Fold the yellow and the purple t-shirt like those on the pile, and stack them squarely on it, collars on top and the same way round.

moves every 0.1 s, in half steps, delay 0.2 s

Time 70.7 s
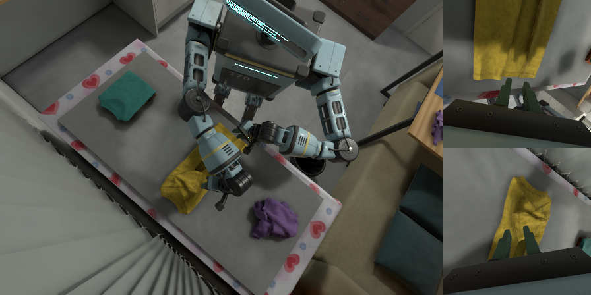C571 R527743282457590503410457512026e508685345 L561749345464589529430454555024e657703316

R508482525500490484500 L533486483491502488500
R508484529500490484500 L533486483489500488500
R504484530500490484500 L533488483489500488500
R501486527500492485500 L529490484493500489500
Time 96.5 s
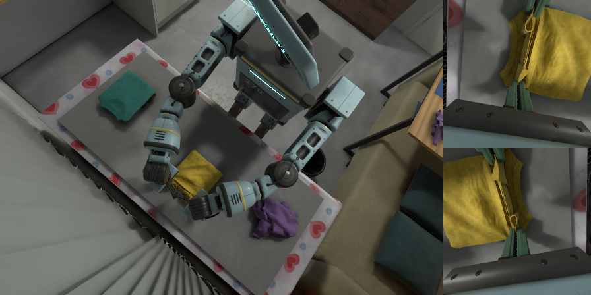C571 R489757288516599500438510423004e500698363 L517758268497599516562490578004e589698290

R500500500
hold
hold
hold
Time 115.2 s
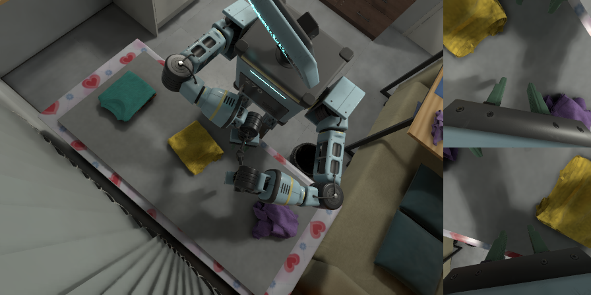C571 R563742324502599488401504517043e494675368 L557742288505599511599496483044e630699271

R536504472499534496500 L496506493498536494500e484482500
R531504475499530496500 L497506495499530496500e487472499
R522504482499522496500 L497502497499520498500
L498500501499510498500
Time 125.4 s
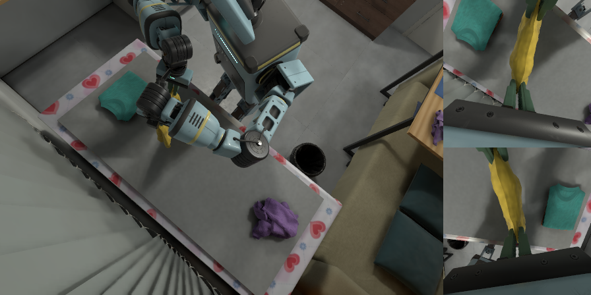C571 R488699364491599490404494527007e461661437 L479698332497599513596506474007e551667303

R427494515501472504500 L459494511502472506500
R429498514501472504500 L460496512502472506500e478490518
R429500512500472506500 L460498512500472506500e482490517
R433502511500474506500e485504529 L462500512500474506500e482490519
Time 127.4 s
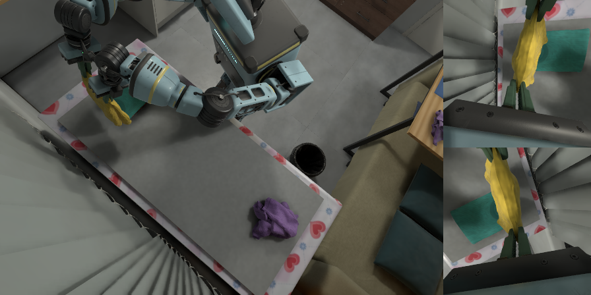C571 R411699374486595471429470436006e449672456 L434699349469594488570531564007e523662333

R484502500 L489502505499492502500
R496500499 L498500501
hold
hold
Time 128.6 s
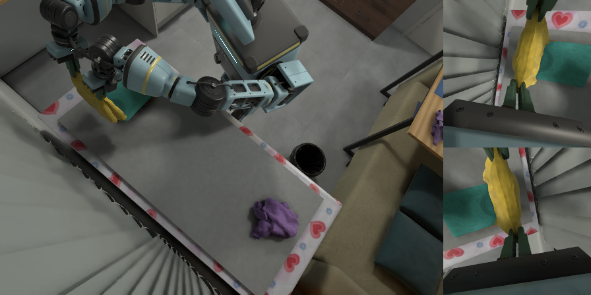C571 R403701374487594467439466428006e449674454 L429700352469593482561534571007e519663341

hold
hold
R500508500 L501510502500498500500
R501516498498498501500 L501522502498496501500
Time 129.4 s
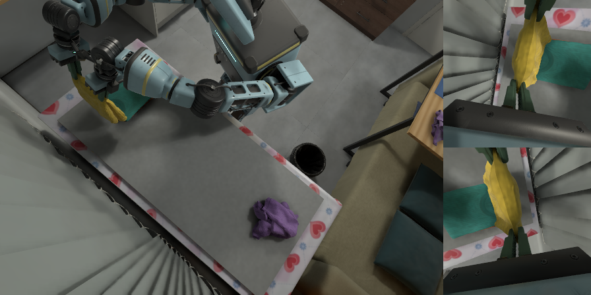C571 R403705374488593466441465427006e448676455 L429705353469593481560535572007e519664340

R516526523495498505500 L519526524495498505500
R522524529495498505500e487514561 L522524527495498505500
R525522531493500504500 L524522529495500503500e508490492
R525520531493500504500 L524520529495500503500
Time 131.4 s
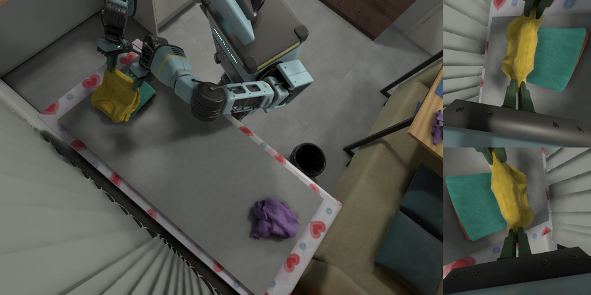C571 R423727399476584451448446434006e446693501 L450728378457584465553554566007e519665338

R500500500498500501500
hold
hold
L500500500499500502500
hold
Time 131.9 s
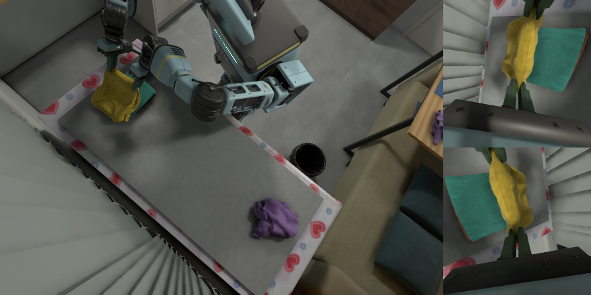C571 R423727399476583450448446434006e447693502 L450728378457584466553554566007e519665338

hold
L500500500500500500500
hold
hold
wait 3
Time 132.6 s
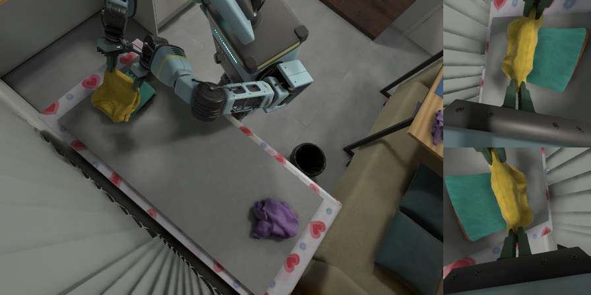C571 R423727399476583450448446434006e447693501 L450728378457583465552554565007e519665338

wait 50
R503504505 L503504505
R509510510499500502500 L509510510499500502500
R513518517497500503500 L513518517497500503500
R518524520495500503500 L516524521495500503500
R518528522495500503500e510506532 L518528522495500503500
R518528520495500503500 L518528520497500503500
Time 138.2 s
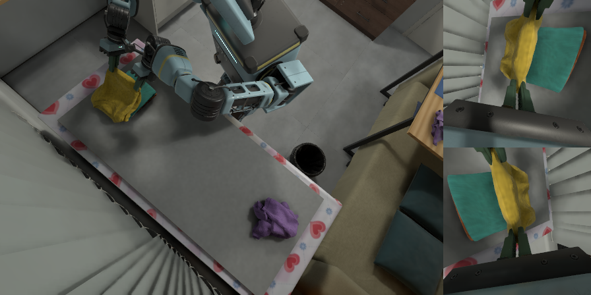C571 R425729401475583449448444435006e447694504 L451730380456582465552556565007e519666339

R516528521495500503500 L518528520497500503500
R516528521495500503500 L515526519495500505500
R516530521497500503500 L516530521495500505500
R515528519497500503500 L515530519495500503500
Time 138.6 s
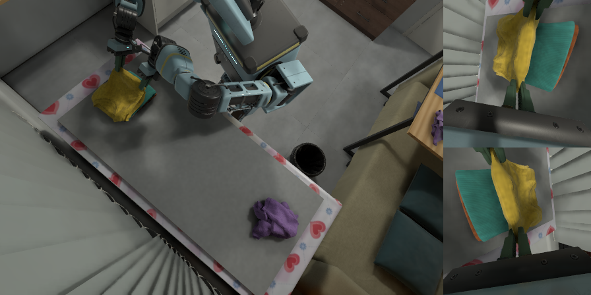C571 R429735405473580446450441437006e450696511 L455736385454580462551559563007e517668342

R515530517495500503500 L515530517495500503500e490508525
R515532517495500503500 L515532517497500503500
R513534517495500503500 L513532517497500503500
R512534513495500503500 L512534513497500503500
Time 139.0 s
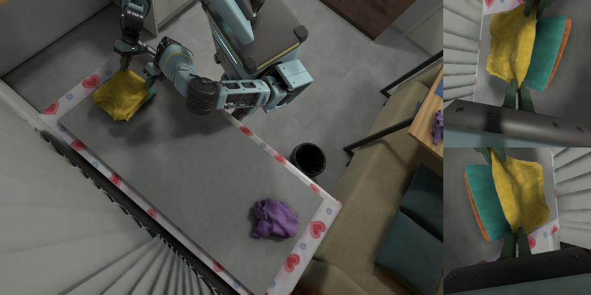C571 R432742409471578444451438439006e453699517 L458743389451577459549563560007e514671347

R507526511 L509526510497500503500
R506520507499500502500 L506520507
hold
R500504500 L500504500
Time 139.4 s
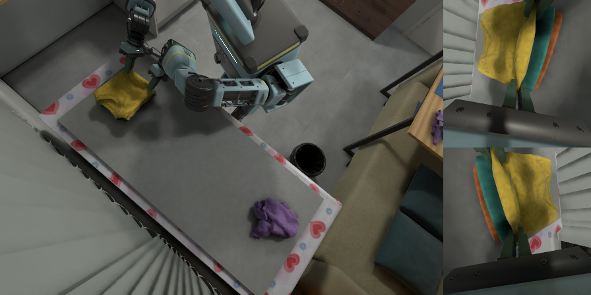C571 R434748412469575441452435441006e455701521 L461749392450575457548565559007e513674351

hold
hold
hold
R500498500500500500520 L499498498498500501519
R498494499 L499494498
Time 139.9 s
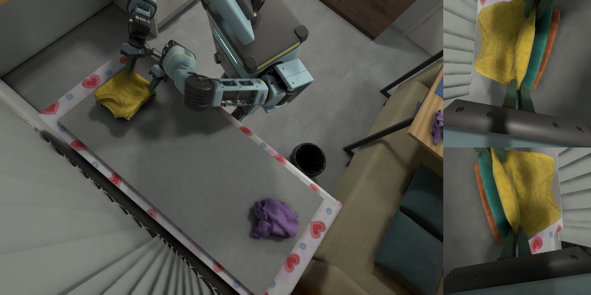C571 R435750412469575441453434441006e456702521 L461751392449575457547566559007e512675351

R498490501 L500490500
R501490504 L503488503
R506492507 L504490507
R506494507 L506494507
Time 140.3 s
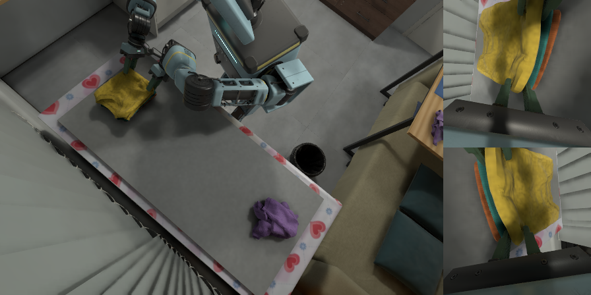C571 R434749412469575441452434441026e456702521 L461750392449574457547566558026e512674351

R503496503
L501500502
hold
hold
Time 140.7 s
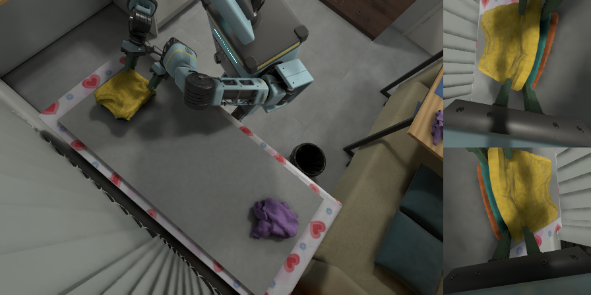C571 R435747414469575441453434442026e456701522 L462748393449574457547566558026e512674352

R508492508502500499500 L508494508502500499500
R515484517504500499500 L514486515503500497500
R516474521504500499500 L518474520505498497500
R516466521507500496500 L516466521507498494500
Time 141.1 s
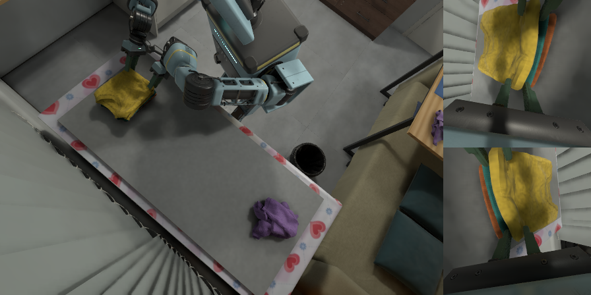C571 R436746415469575442452435441026e457701523 L463747395450575457548565559026e512674352

R512460513512500491500 L510460514510500491500e509476487
R506454507515500488500 L506456507515500488500e512476476
R502452501519500485500 L502452501519500487500e516480465
R502450501519500485500 L502450501519500485500
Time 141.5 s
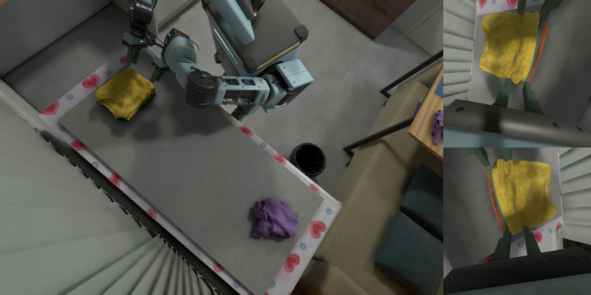C571 R439739418472580447450441437026e457697525 L466740398454580462551559563026e513670351

R502450501519500485500 L502448501517500485500
R502454501519500485500 L502454501517500485500
R501456496517500485500e481470457 L501458496517500487500
R501460487517500487500 L499460488517500487500
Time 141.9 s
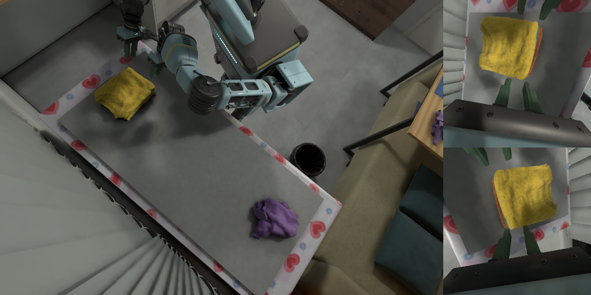C571 R440728419482589459444456430026e453692518 L466729399463589474556544570026e516666345

R500462477517500487500 L498460478517500487500
R500462469515500488500 L498462469517500487500
R498462461515500488500 L498464461515500488500
R498466459517500487500 L498468459515500488500
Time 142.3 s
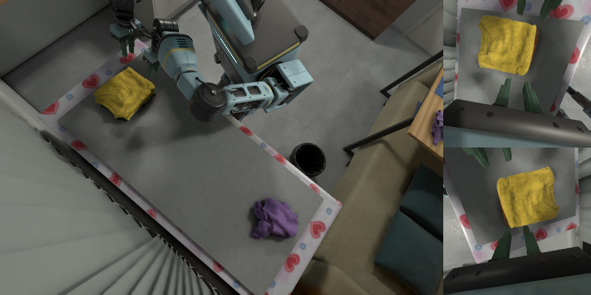C571 R440719416492595470440471425026e449686508 L466720395472595486560529575026e519666338

R497474464514500490500 L497474466513500488500
R499484473509500494500 L497482474508500492500
R499492488 L498490486503500497500
R499498498501500498500
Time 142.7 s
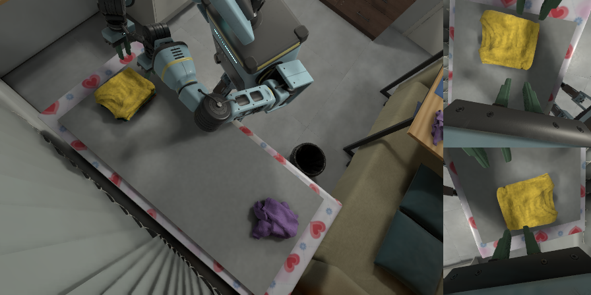C571 R439713407499598481438484423026e445681493 L466714387481598496562515577026e523667330

R500500500 L501500502500500500500
hold
hold
hold
B500501501
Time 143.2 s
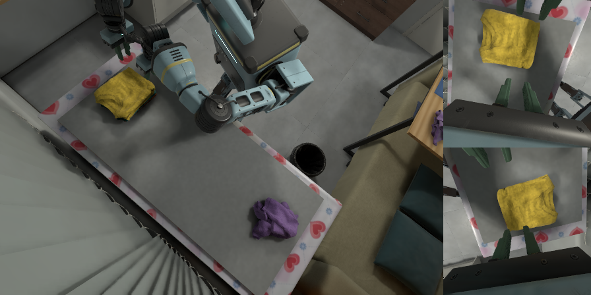C571 R439712407501598482438486423026e445680490 L466713386482598497562514577026e524667329

L500500500 B499504504
B499509509
B498514514
B497518518
B496522522
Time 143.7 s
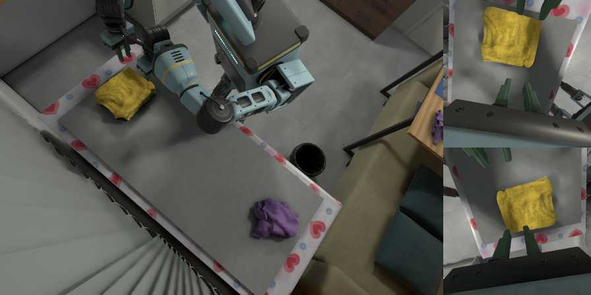C571 R441712404501598482439486422026e445680487 L467713384482598497561514578026e526667327

B496526527
B495529530
B495532533
B494534534
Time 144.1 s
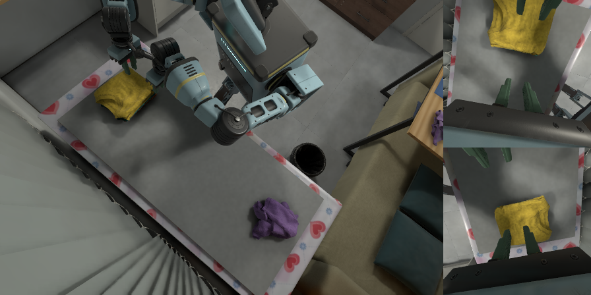C571 R449712389502598482444486418026e448680472 L476713371482598495556514582026e539667317

B494536536
B494537537
B493537538
B493538539
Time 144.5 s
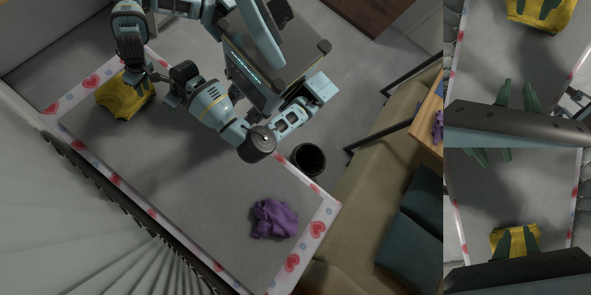C571 R464712365504598482453486413026e454680448 L493713350483598494547514587026e561667304

B493537538
B494536537
B494534535
B495532533
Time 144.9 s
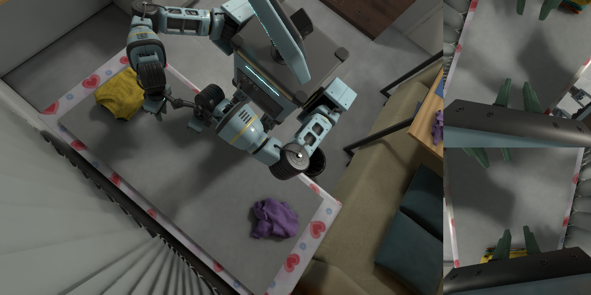C571 R483712342506598483463486408026e464680423 L514713330483598492537514592026e586667292

B495529530
B496526526
B496522522
B497518518
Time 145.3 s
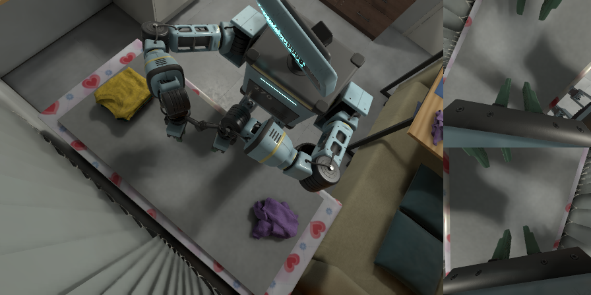C571 R502712323508598484473486405026e474680402 L533713314484598490527514595026e609667284

B498513514
B499509509
B500504504
hold
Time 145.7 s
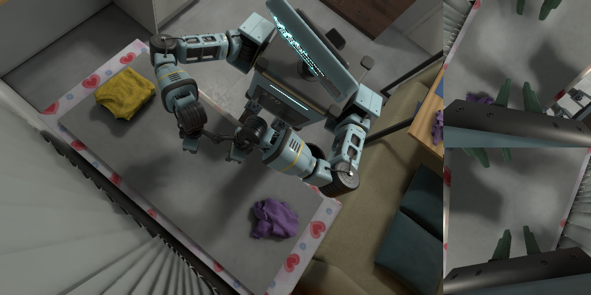C571 R513712313509598484478486403026e481680391 L546713307485598489522514597026e623667280

hold
hold
hold
hold
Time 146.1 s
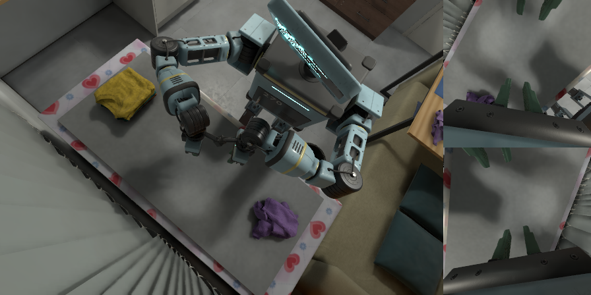C571 R514712312509598484479486403026e482680389 L547713306485598489521514597026e625667280

hold
hold
R506500500499504498514 L511504487499506498515
R514500498501508498500 L525510471500514494500
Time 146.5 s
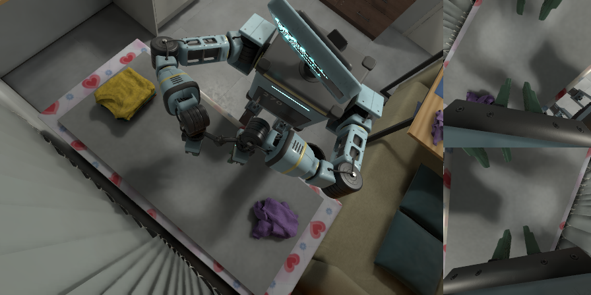C571 R514712312509598484479486403026e482680389 L547713306485598489521514597026e625667280

R522502496503512495500 L540514455499522490500
R528502495502516493500 L549518444499526488500
R528502497502516493500 L554520436500528485500
R529500499502516493500 L554520436500530485500e546510478
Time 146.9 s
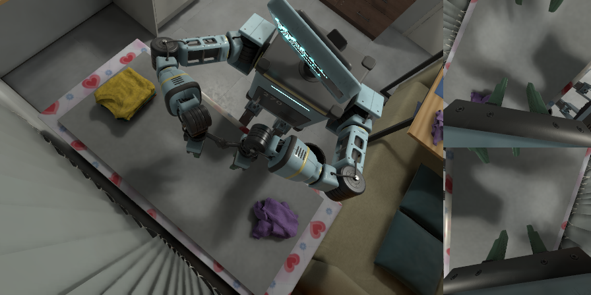C571 R517712312510598484474488404040e483680388 L551715300488599490531513594041e629669277

R531500498502518493500 L556520436498530486500
R531502498502518493500 L554520438498530486500
R531504498502516493500 L554522436500530485500
R528502497502516493500 L554520436500530485500
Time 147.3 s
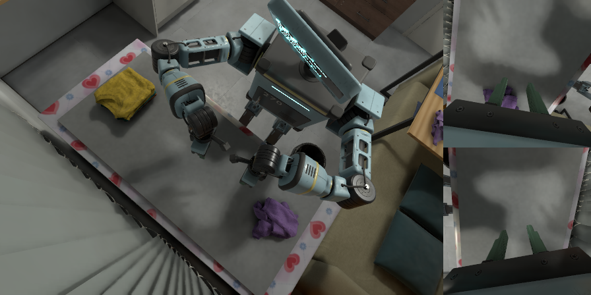C571 R523712311513598485461491408040e483680386 L563719287496600492552509585041e639672271

R528500497502518493500 L554518436498530486500
R530500496502518493500 L555518434498530486500
R530502496502516491500 L555518434498530486500e539504492
R528502497502516491500 L552518439498528486500e535502493
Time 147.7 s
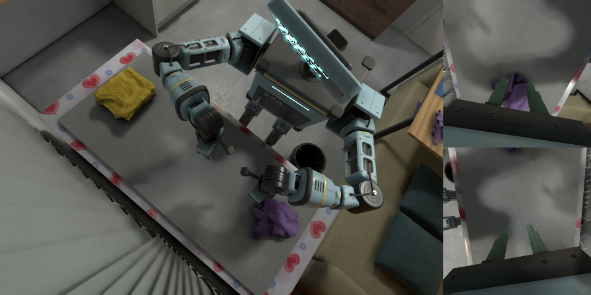C571 R530713311516597484449495414040e484681384 L575724273505600492570502571041e648675268

R522500498503514495500 L541514450499524490500e528504495
R516500500501510498500 L532512463500518492500
R510498499499504498500 L515504479
L505504495499502498500
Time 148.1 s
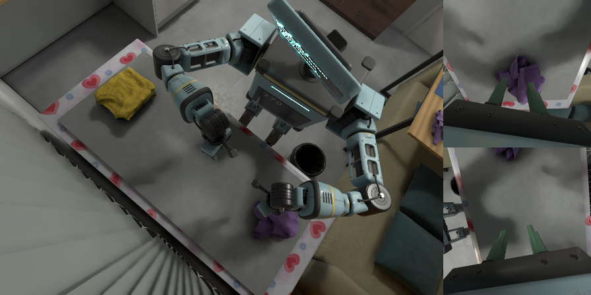C571 R535714310520597484439499421040e485681381 L586728260512599490583495556041e656677266

hold
hold
hold
hold
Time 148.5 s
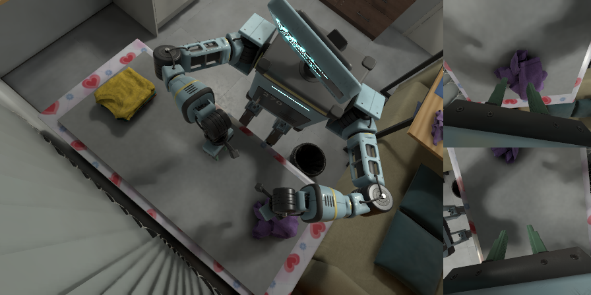C571 R537713310520597484438500422040e485681381 L588728258514598489585494552041e657677266

L505508503501496502485
L510518506503490505500
L515528509504482509500
L517536510505476511500
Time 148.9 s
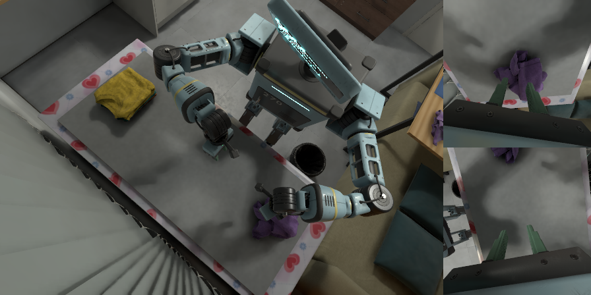C571 R537713310520597484438500422040e485681381 L588729258513599490584494554031e658677266

L517540510507474511500
L515542509507474511500
L508542508507476511500
L506542507507478511500
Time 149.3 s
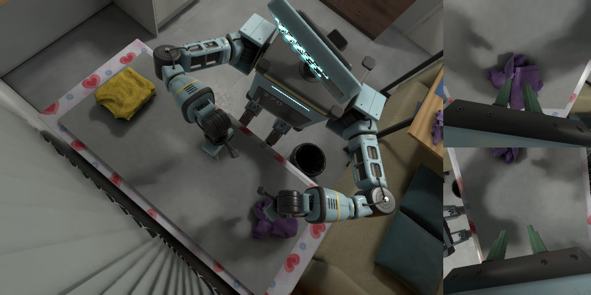C571 R537713310520597484438500422040e485681381 L592737260507600496574498568026e664682265

L503542503504484509500e518518499
L500542500502490506500
L500544500
L500542500
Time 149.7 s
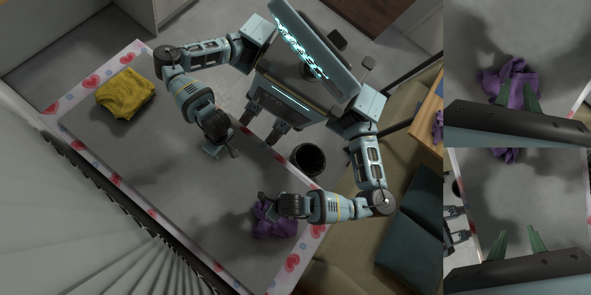C571 R537713310520597484438500422040e485681381 L593746261500600500563500577026e670688265

L500536500
L500526500
hold
hold
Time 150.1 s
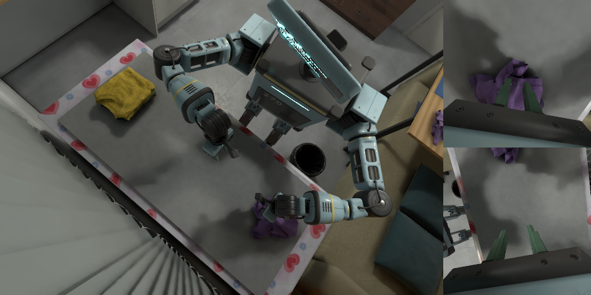C571 R537713310520597484438500422040e485681381 L593754261500600500563500578026e670692265

L498500501
hold
hold
hold
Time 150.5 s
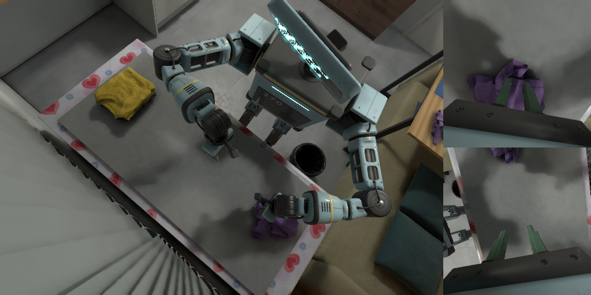C571 R537713310520597484438500422040e485681381 L593755261500600500563501578026e670693265

L499500498500500500474
L497500497
L497500495
L497500495
L497500497
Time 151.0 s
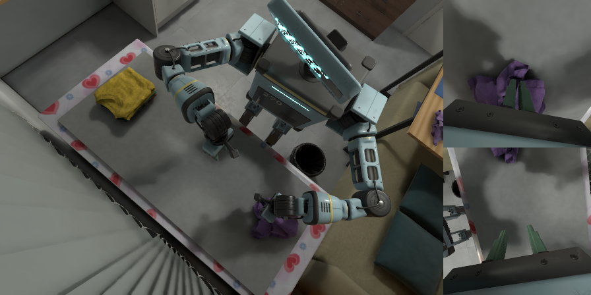C571 R537713310520597484438500422040e485681381 L592755261500600500563501578002e669693265

L497500497
hold
hold
hold
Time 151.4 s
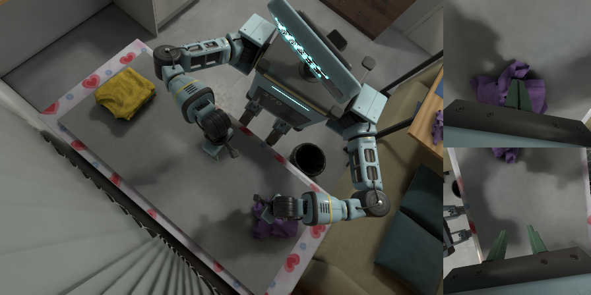C571 R537713310520597484438500422040e485681381 L592755260500600500563500578002e669693264

hold
R499500502499500498500 L502480499
R499498502497502495500 L502458499502500499500
R497496505494502491500 L501434498502500501500
R496496507491500490500 L501418498503500503500e509460502
R496496509491500490500 L502410499503500503500e507454502
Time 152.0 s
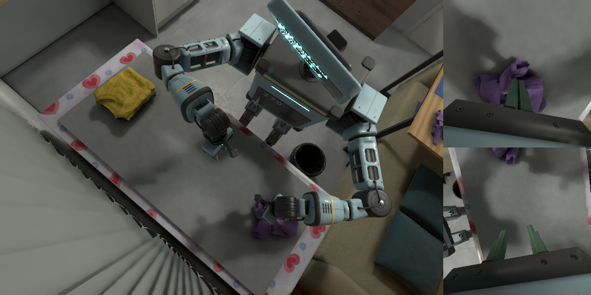C571 R537713310522596483437500422040e485681382 L592751260500600500563500578002e669691264

R498496509491500488500 L502408501503500503500
R498498507491500488500e489508530 L502412501503500503500
R497496505491500488500 L500408500502500506500
R497496505491500488500 L498408501498500509500
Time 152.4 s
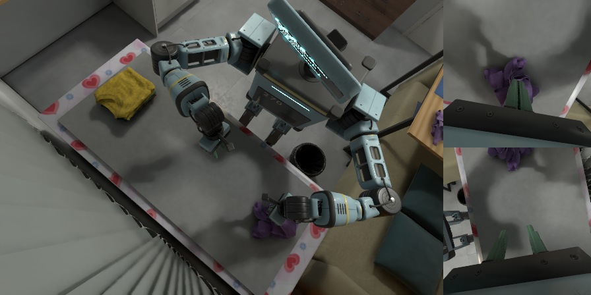C571 R536712312529593476437500422040e482684388 L592733260497600502563500578002e671683265

R497498505491500488500 L499410502497502513500
R497496505491500488500 L497408503496502517500
R499496504491500488500 L499410504496502517500e515464509
R497496505491500488500 L500410506496502517500e515460511
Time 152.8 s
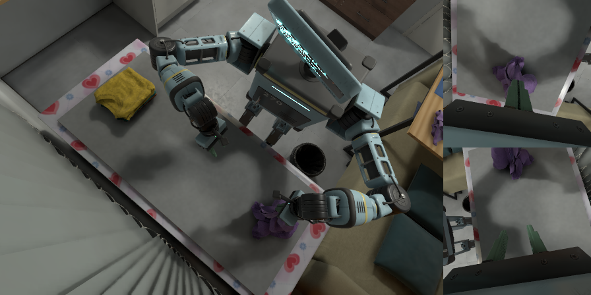C571 R535712313537588470437500422040e480686394 L592713260490599502563505578002e672675266

R497494505491500488500 L498408507496502517500
R497494505491500488500 L498408507496500517500
R499496504491500488500 L500410506496500517500
R499496504490500486500 L500408508496502517500
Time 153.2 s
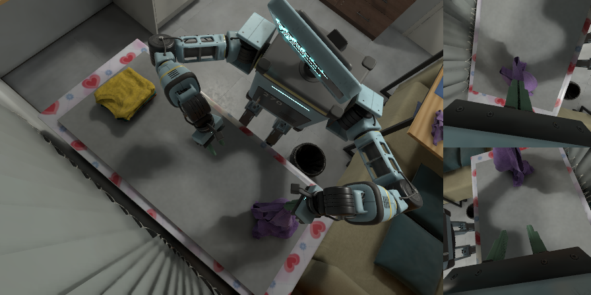C571 R535710314545582464437500422040e479690400 L592693261477597499563515577002e676668268

R499496504490500486500 L498410509496504517500
R499494504491500488500 L495410512497504519500e501468510
R497494505491500490500 L491410513495506522500e504468514
R500494506491500488500 L490408517495508522500e497468513
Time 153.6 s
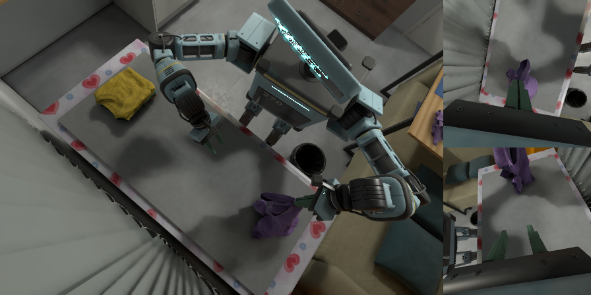C571 R534709315552574458437500422040e478693406 L591673263464593497561525575002e676662270

R500498506491500488500 L489414520497506521500e490472511
R499492504489500488500 L483408523495506522500e489468513
R500494506491500488500 L481410523495508522500e487470514
R500494506491500488500 L480410526497508521500e483470515
